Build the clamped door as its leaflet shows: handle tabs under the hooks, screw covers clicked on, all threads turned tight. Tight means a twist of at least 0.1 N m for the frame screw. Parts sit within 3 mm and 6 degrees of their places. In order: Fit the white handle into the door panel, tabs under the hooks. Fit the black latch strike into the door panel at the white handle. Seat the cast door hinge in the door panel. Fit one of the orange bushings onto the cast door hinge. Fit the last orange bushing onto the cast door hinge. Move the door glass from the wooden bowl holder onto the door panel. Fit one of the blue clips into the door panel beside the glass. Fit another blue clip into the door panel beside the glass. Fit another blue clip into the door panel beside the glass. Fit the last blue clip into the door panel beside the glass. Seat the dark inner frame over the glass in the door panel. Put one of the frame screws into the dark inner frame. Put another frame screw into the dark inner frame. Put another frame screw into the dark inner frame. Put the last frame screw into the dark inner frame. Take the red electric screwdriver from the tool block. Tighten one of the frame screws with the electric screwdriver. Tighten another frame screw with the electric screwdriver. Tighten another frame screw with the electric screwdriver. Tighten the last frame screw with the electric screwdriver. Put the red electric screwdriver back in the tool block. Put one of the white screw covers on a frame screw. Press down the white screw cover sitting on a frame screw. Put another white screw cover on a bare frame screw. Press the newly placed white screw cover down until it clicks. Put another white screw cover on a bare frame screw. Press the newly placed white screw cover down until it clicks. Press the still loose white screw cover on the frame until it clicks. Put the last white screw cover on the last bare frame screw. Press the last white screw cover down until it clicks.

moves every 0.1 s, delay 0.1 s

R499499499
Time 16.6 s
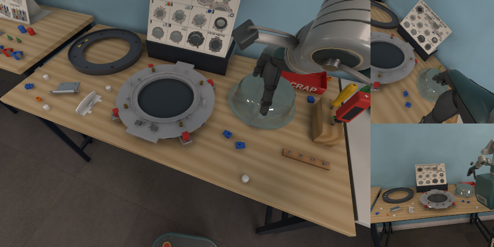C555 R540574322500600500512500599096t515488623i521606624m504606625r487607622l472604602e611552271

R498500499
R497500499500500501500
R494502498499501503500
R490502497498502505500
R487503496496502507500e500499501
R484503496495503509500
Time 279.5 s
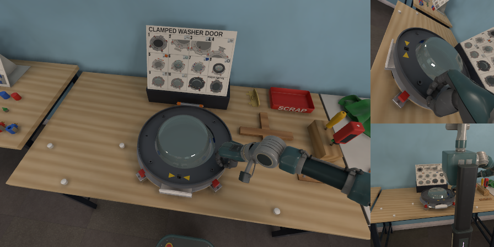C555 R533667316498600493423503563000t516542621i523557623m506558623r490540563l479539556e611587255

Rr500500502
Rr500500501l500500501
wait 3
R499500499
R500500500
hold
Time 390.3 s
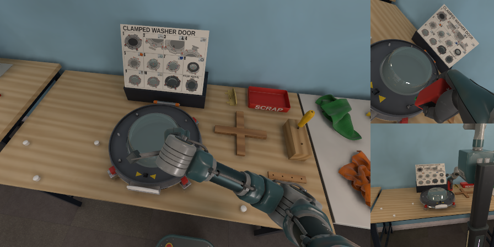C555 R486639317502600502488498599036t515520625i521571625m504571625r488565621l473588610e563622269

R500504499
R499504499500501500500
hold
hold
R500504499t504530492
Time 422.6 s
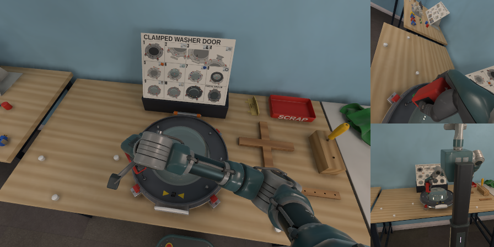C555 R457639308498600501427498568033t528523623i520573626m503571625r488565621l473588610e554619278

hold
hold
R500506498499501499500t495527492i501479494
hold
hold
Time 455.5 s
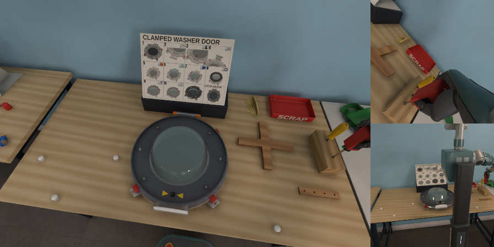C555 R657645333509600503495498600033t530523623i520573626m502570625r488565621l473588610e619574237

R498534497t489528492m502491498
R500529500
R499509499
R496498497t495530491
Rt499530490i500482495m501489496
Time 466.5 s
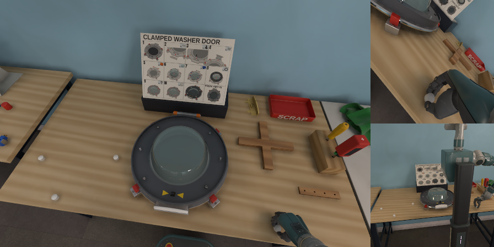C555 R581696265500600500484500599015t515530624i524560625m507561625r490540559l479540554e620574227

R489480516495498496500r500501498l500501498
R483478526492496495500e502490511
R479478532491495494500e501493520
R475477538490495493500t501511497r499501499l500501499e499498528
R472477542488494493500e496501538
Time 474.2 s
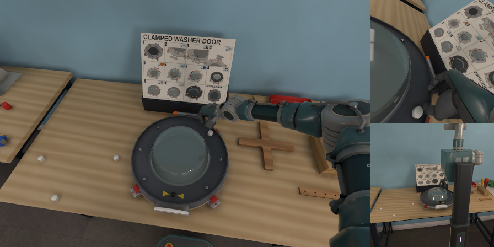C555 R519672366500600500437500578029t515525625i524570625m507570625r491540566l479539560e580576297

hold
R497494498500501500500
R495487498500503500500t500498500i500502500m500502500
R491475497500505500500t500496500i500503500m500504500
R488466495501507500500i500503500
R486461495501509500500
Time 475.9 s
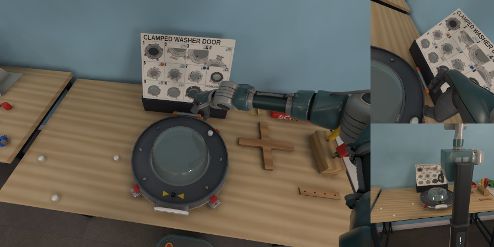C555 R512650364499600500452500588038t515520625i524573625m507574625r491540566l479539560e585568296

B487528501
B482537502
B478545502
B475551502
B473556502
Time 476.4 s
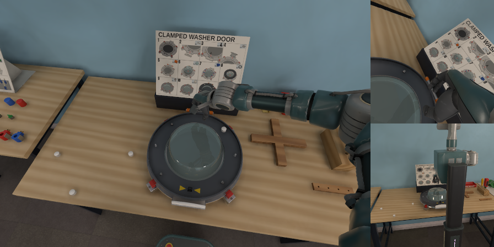C555 R511650364499600500452500588038t515520625i524573625m507574625r491540566l479539560e587568297

B472560503
B471563502
B470564502
B469563502
B470561503
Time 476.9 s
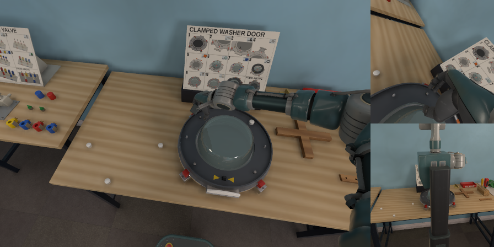C555 R512650364500600500452500588038t515520625i524573625m507574625r491540566l479539560e588568297

B472558503
B475553502
B478547502
R500500500 B481540501
B485532501
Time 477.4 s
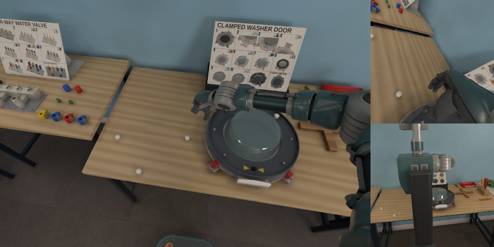C555 R512650364500600500452500588038t515520625i524573625m507574625r491540566l479539560e588568297

B489522501
B494512501
hold
hold
hold
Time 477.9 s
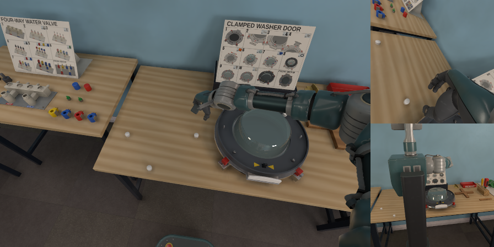C555 R512650365500600500452500588038t515520625i524573625m507574625r491540566l479539560e586568296

hold
hold
hold
hold
hold
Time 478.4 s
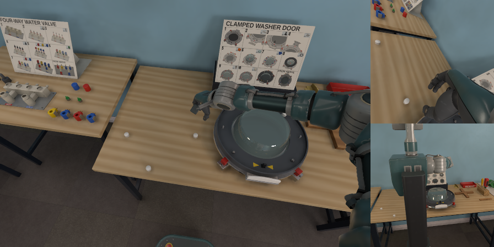C555 R512650364500600500452500588038t515520625i524573625m507574625r491540566l479539560e585568296

R498506499
R497513500500501500500
R495526500500502500500
R494536501500504499500
R493548501500504499500
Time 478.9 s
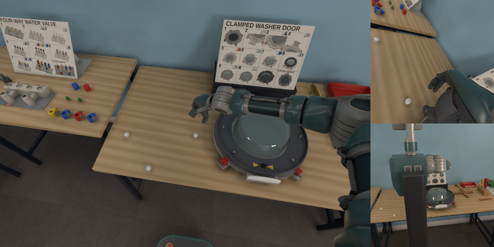C555 R511658365499600500454500589038t515520625i524573625m507574625r491540566l479539560e583572296

R493552502501504500500e476534501
R493550502501504500500
R494542502501504500500
R495530501501503500500
R497519500501502499500
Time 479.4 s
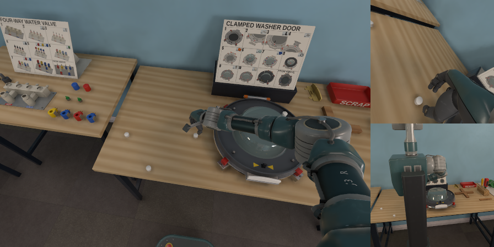C555 R508682366500600499461500592038t515520625i524573625m507574625r491540566l479539560e572588296

R498509499
hold
hold
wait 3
R500499500
hold
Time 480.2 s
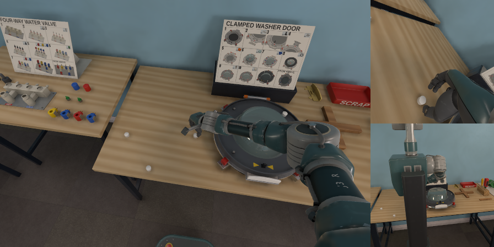C555 R507686366500600500462500592038t515520625i524573625m507574625r491540566l479539560e568592295

hold
hold
R499506499
R499514499
R498521499
R498522499t500505500i500497500m500497500
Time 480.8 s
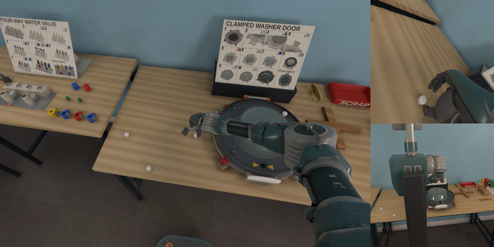C555 R507688366500600500462500592038t515520625i524573625m507574625r491540566l479539560e567594295

R499518499500500500500t500507500i500495500m500495500
R500513499t500507500i500495500
R500506499t500506500i500495500m500495500
Rt500506500i500495500m500495500
Ri500495500m500495500
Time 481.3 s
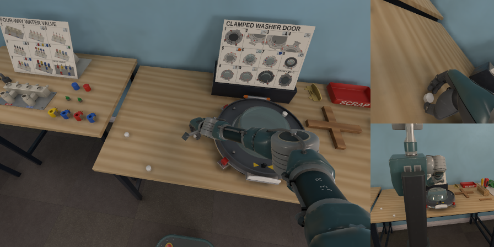C555 R507697366500600500462500592025t515527625i524568625m507568625r491540566l479539560e561598294

Rt500505500i500495500m500495500
Rt500501500i500495500m500495500
Rt500504499i500499500m500499500
Rt500509497i499497499m499498499r499500499l500500499
R499500499t501515495i499496498m499496497r500500497l500500497
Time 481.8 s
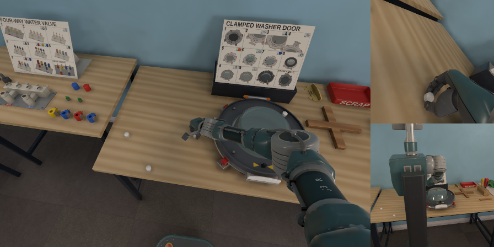C555 R507697367500600500462500592017t515530625i524563626m507563626r491540566l479539560e562598294

Rt501514495i499494498m499494497
Ri499492497m500493497r500500497
Rt501512497r500500497l501500498
Rl501501498
Rr500500497l501501498
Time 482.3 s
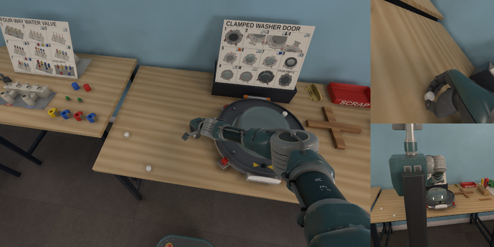C555 R507697367500600500462500592015t515533624i524563625m506563625r490540562l479540556e561599294

Ri499494499r500500497l500500498
R499498499
R499495499r500501497l500500498
R500490498e506492503
R505482494500499500500
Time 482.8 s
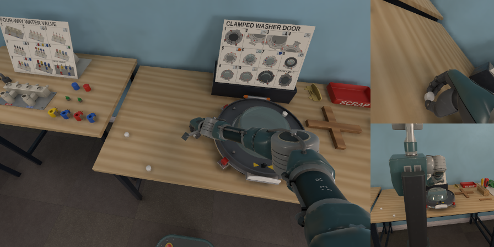C555 R507696367500600500462500592015t515533625i524563626m506563625r491540558l479540553e562598294

R512473490500498500500t502513496i498493498r499501499l500501499
R521464484500497500500
R529458477500495500500
R536457472500493500500r500502499l500501499e553463485
R540461469500492500500e551462480
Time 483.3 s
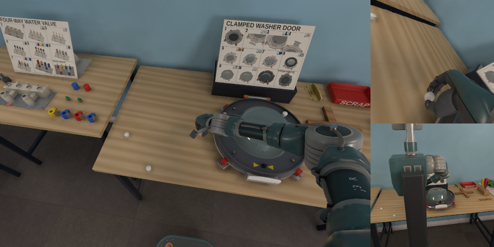C555 R516681361500600501458499591015t515533625i524563626m506563625r490541557l478541552e580588291

R544472466499492500500e546465476
R546484464499492500500e540470473
R546496465499492500500
R543504467500492500500
R533507475500493499500
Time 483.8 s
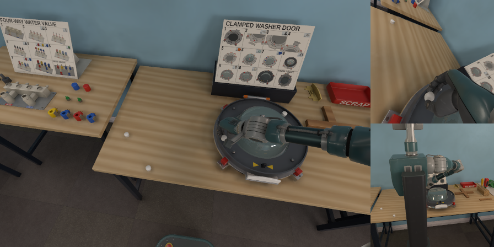C555 R539669345500600502445499584015t515533625i523563626m506563625r490543556l478542551e603572278

R521506483
R509503491499498500500
hold
hold
R499500499
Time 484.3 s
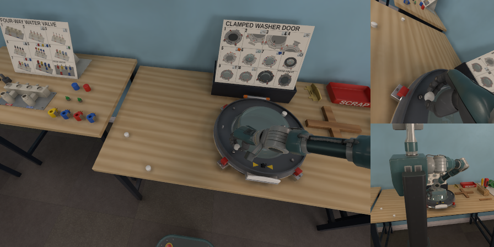C555 R550671337500600502440499580015t515533625i523563626m506563625r490543556l478542551e608568273

R499500499
R497504497500500501500
R495508495
R494512494500500502500
R494513495500500502500
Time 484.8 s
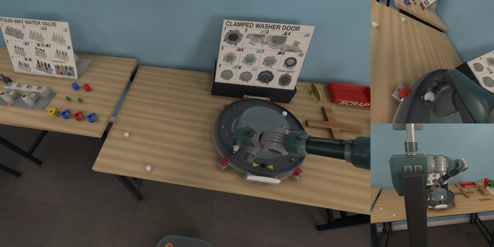C555 R549673337499600501440499580015t515533625i523563626m506563625r490543556l478542551e608570272

R496511496
R498508498
R499504499
R499502499t500510497i499494498m500496499
R499501499t500503499i500498499m500499499
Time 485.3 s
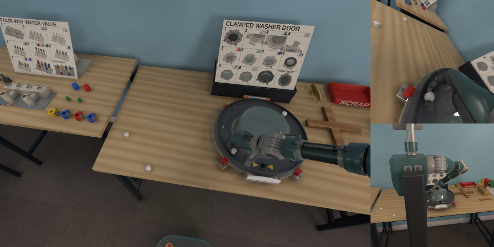C555 R548678336497600501440497580015t515533625i523563626m506563625r490543556l478542551e607574272

R499499499t500499500i500501500m500501500
Rt500499500i500501500m500501500
R499497499t500498500i500502500m500502500
R498493499t500498500i500502500m500502500
R497489501t500493500i500506500m500506500r500499501l500499501
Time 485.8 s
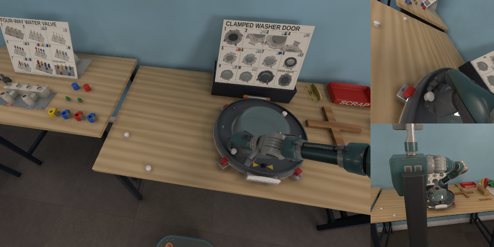C555 R548678336497600501440498580019t515531625i524565626m506565625r490543556l478542551e607574272

R494489507499500499500t500493500r500499502l500500503
R490491513499500498500t500495500i500503500m500503500r500498506l500499504
R489494514r500499504l501498506
R491497511500500498500r500497504
R495498506r500498503l500499502
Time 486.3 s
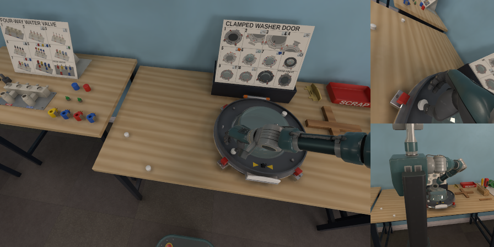C555 R545673340499600500439499580031t515524625i524570626m506570625r490541560l478541555e604570277

Rr500499503l500500502
Rr500500502
hold
Rr500501502
Rl501499501
R499501499
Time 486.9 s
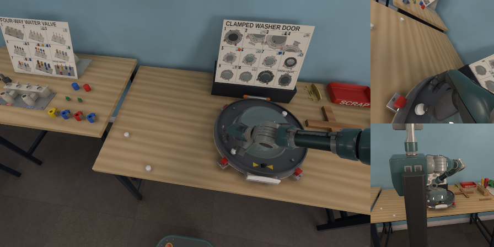C555 R544673342500600500439500580031t515524625i524570626m506570625r490539564l478540559e603570278

R498503499
R498505499
R498505499
R499505498
R499506498
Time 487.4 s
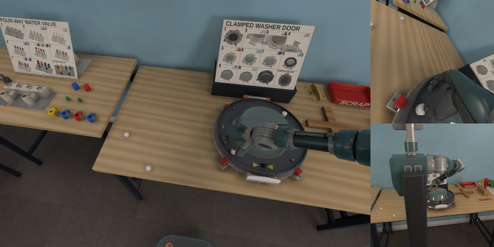C555 R544675342500600500440500580031t515524625i524570626m506570625r490540566l479539560e603572279

R499509498
R500511498
R500513498t501501500
R501515498
R501518497t501502500
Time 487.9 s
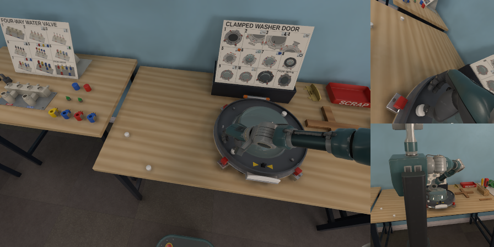C555 R544675343500600500440500580033t514522624i524570626m506570625r490540566l479539560e602572281

R499500501500500500500t502503500
Rt502504500
hold
Rt500500501
Rt499500500
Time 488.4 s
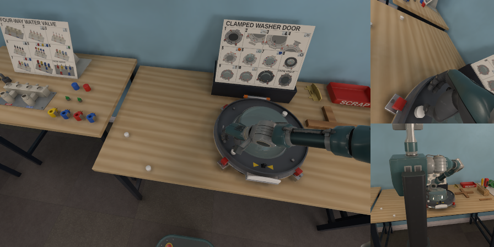C555 R543675343501600499440501580031t516524624i524570626m506570625r490540566l479539560e601571280

hold
R499499498
R497495498
R491491497500499500500t500494501i500503500m500504500
R478489495500496500500t500495500
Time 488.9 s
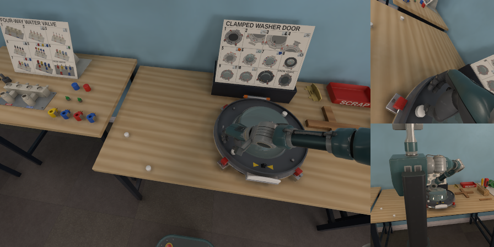C555 R543675342501600500440501580030t515524624i524570626m506570625r490540566l479539560e602571279

R464493492500494500500t500497500i500503500m500503500
R450500489501492500500
R441506486500490500500
R435510484500489500500
R434511485501489500500e467521521
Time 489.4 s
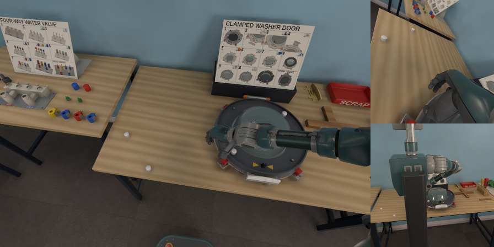C555 R523673338500600500431500572038t515520624i524573626m506574625r490540566l479539560e597576284

R434513484500489500500
R434512485500489500500
R434513484500489500500
R434512485501489500500
R434512485501489500500e448514516
